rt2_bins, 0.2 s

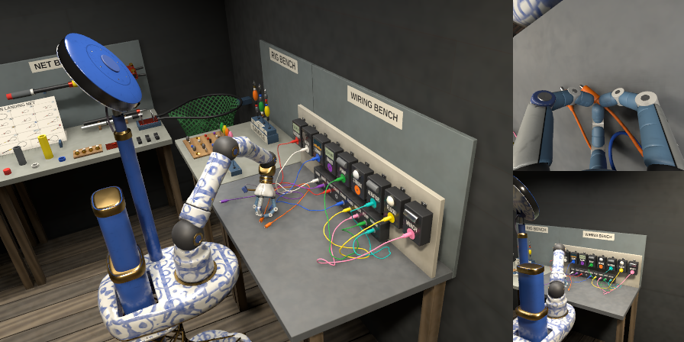R 412 193 826, -35 -39 -85, 57 63 -52, 8, tips 0 -16 131, 9 5 132, -9 4 132. Base. Camera -95 -1289 1930, 28 83 -49, 92 -37 -10

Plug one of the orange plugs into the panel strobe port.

0 128 128 128 128 128 128 255 128 128 128 128 128 128 128 128 128 128 128 128
